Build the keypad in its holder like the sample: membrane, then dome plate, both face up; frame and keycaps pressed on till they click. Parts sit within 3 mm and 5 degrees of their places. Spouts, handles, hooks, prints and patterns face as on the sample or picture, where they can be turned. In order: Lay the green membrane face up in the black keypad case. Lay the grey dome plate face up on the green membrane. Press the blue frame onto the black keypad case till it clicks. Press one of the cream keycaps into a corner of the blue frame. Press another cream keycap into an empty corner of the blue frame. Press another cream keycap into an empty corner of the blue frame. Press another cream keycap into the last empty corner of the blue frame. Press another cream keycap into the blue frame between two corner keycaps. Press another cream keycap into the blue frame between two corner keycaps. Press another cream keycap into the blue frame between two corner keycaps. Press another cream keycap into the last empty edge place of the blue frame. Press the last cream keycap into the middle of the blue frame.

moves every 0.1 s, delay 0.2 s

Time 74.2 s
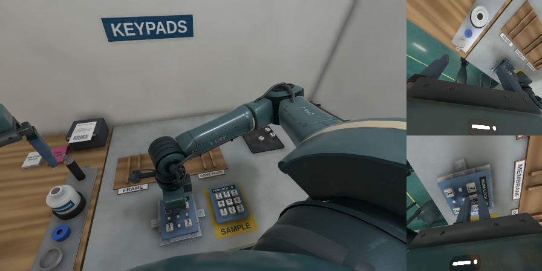C542 R481624311500600500478500598017e549559343 L415570297500600500578500562110e382527231 E461542

R500510500
R500512501
R500513501
R500513501500500500500
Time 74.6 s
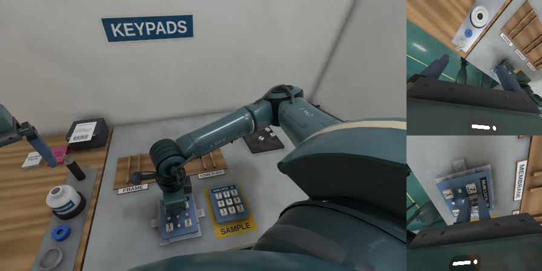C541 R481626312500600500478500598017e549560343 L415570297500600500578500562110e382527231 E461542

hold
hold
R500507501
R500502500500500500510
R500501500500500500506
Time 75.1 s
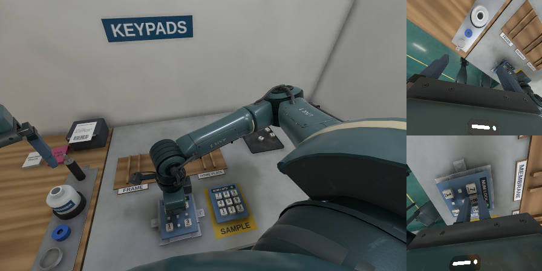C541 R481626312500600500478500597017e549560343 L415570297500600500578500562110e382527231 E461542

hold
R500499500
R500498500
R500493501
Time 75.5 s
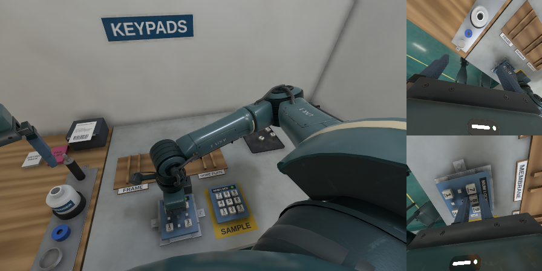C542 R481626311500600500478500597023e549560343 L415570297500600500578500562110e382527231 E461542

R501489502500501500500
R505489507500503500503
R512492516500507500500
R522495530500512500500
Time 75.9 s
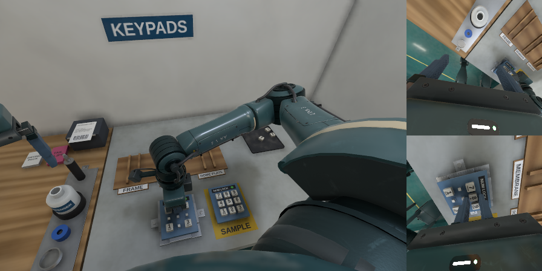C542 R482623312500600500479500598023e549559343 L415570297500600500578500562110e382527231 E461542

R530496541500517500500e544483494
R535497547500519500500
R537498550500520500500
R537500550500520499500
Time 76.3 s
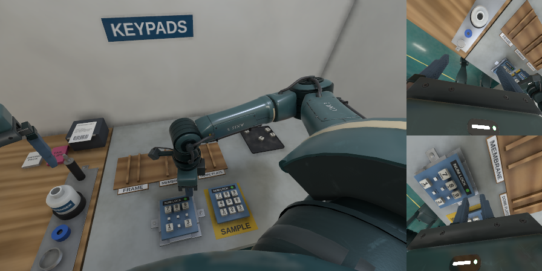C542 R491621326500600500498500600026e562554342 L415570297500600500578500562110e382527231 E461542

R536500550500521499500
R536500550500521500500
R537500550500520500500
R537500550501520500500
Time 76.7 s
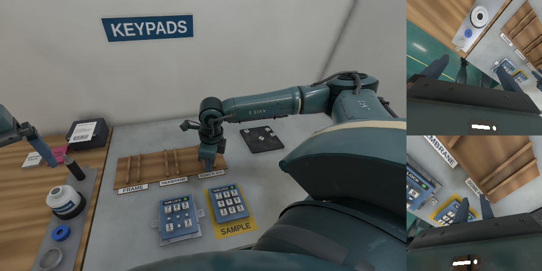C542 R509620350500600500532500595026e581549335 L415570297500600500578500562110e382527231 E461542

R537500550501520500500
R537500550500521500500
R536500549500521500500
R536501550501521499500
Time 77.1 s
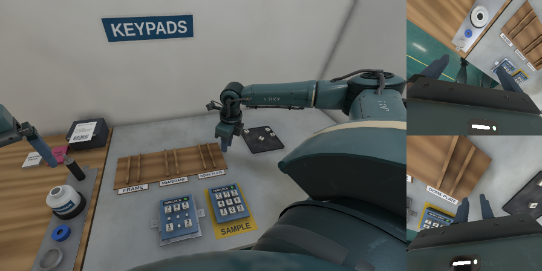C542 R524620371500600499559501581026e586547331 L415570297500600500578500562110e382527231 E461542

R537504550501520499500
R536507549501519500500e487501509
R533511545500519500500e481504512
R524514534501514500500
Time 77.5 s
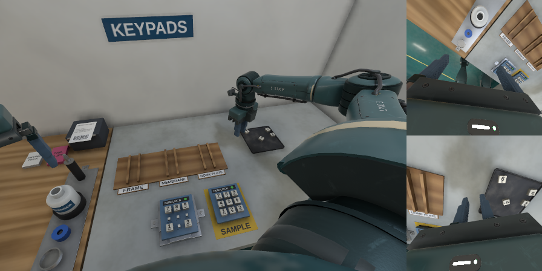C542 R540622392500600500580500560026e583548333 L415570297500600500578500562110e382527231 E461542

R516518522501509500500
R508512512501504499500
R502505504
hold
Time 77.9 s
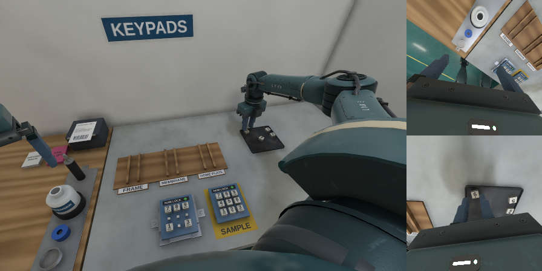C542 R548627402499600500588501547026e578550336 L415570297500600500578500562110e382527231 E461542

R499500499500500500500
R499501500
R499505500
R499509499
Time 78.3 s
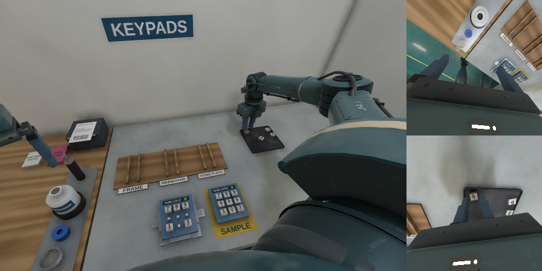C542 R548628403500600500588500547026e576551337 L415570297500600500578500562110e382527231 E461542

R500510499
R500508500500501500483
R500505500
hold
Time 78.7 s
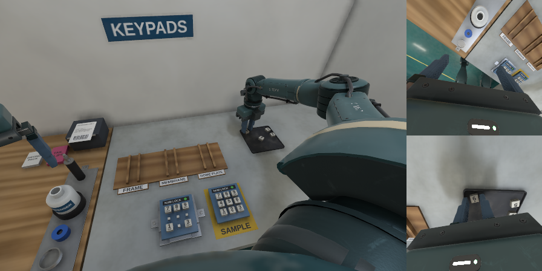C542 R548632402500600500589500546024e575552337 L415570297500600500578500562110e382527231 E461542

hold
R500499500
R500494500
R499487499
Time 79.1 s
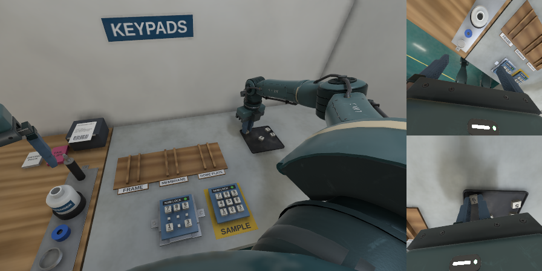C542 R548632402500600500589500546017e575552337 L415570297500600500578500562110e382527231 E461542

R495481492
R490479483500501500500
R481481469500502500500
R473486457500504500500
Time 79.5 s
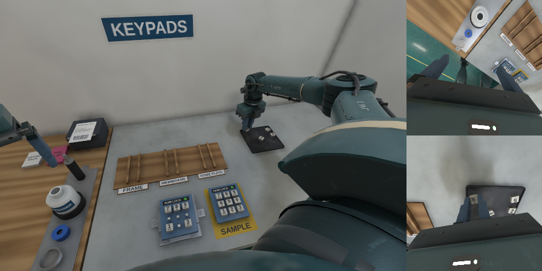C542 R545625399500600500589500546017e580549335 L415570297500600500578500562110e382527231 E461542

R469491451500504501500
R468495448499504501500
R467498448499504500500
R466500447499504500500
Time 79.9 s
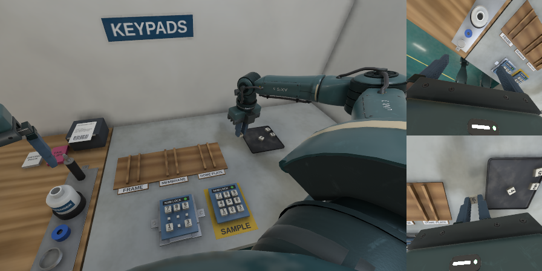C542 R533620379500600501591500541017e588546330 L415570297500600500578500562110e382527231 E461542

R467501448499504500500
R467501447499504501500
R467500447499504501500
R467500447499504500500e485504510
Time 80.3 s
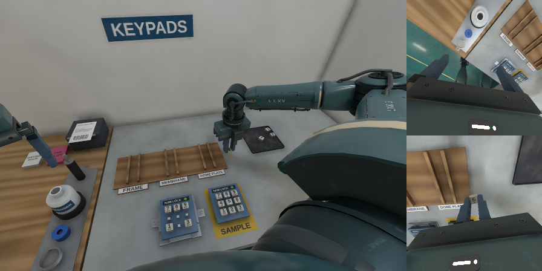C542 R519620357500600500593500536017e587547330 L415570297500600500578500562110e382527231 E461542

R467501448500504500500e479506513
R467501448500505500500e474508515
R468501447499505500500e469514515
R467501447499504500500e462518515
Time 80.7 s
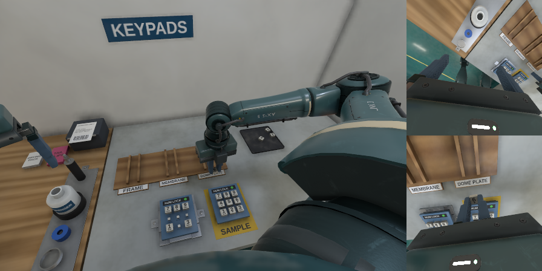C542 R506620335500600501595500530017e579549335 L415570297500600500578500562110e382527231 E461542

R468502449500504501500e457519513
R470503453500504501500e455517511
R477504463499503500500
R485504476499502500500
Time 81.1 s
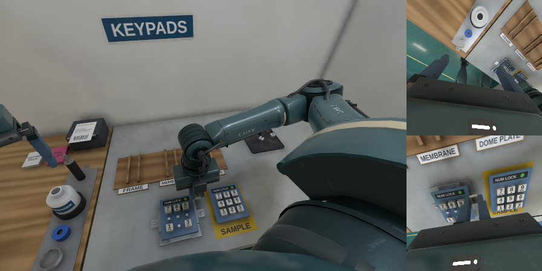C542 R492621313500600501597500524017e562557341 L415570297500600500578500562110e382527231 E461542

R493502488
hold
hold
hold
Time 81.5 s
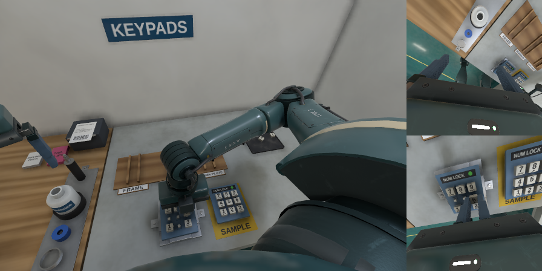C542 R488622307500600500597500522017e555560342 L415570297500600500578500562110e382527231 E461542

R500504500
R500507500
R500508500
R500507500
R500507500
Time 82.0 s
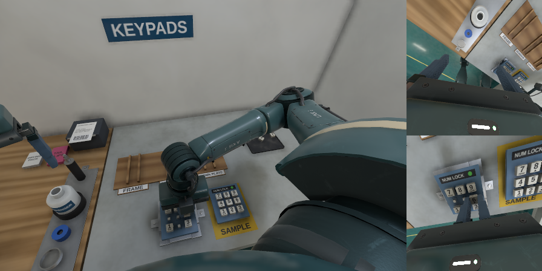C542 R488624307500600500597500522017e555561342 L415570297500600500578500562110e382527231 E461542

R500508500
R500509501
R500512501
R500512501500501500500
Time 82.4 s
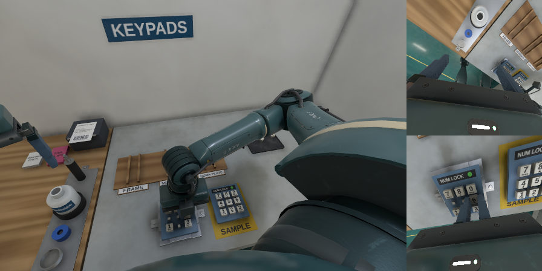C542 R488626307500600500597500523017e555562342 L415570297500600500578500562110e382527231 E461542

R500513501
hold
hold
R500507501
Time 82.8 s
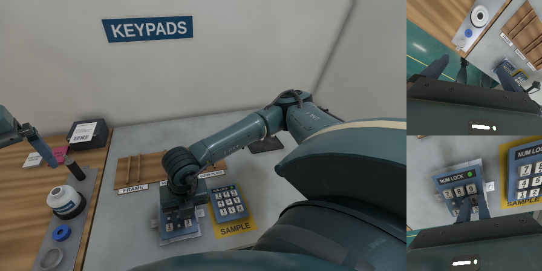C541 R488626307500600500597500522017e554562342 L415571297500600500578500562110e382527231 E461542

R500502501500500500510
R500501501500500500506
hold
R500500500
R500499500
